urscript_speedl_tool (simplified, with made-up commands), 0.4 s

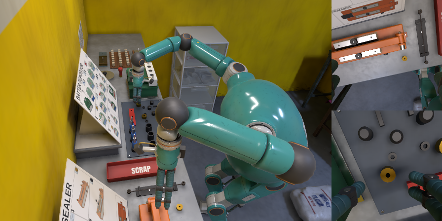R -101 799 1089, 1 100 1, -7 1 -100, 59, tips 0 -39 145, 12 38 147, -12 38 146. L 35 561 392, 0 100 0, 8 0 100, 126, tips 0 75 145, 12 -74 147, -12 -74 147. Base. Camera 862, 4 63 78, 100 -7 0

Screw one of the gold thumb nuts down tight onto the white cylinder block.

right: speedl(in_tool([-0.002, 0.002, 0.011, -0.02, -0.01, 0.00]), a=5)
right: rq_move(185)
right: set_thumb([0.000, 0.031, 0.000])
right: set_index([0.000, -0.030, 0.000])
right: set_middle([0.000, -0.030, 0.000])
left: speedl(in_tool([0.000, 0.000, 0.000, 0.00, 0.00, 0.00]), a=5)
left: rq_move(0)
left: set_thumb([0.000, 0.000, 0.000])
left: set_index([0.000, 0.000, 0.000])
left: set_middle([0.000, 0.000, 0.000])
set_base([0.000, 0.000, 0.000])
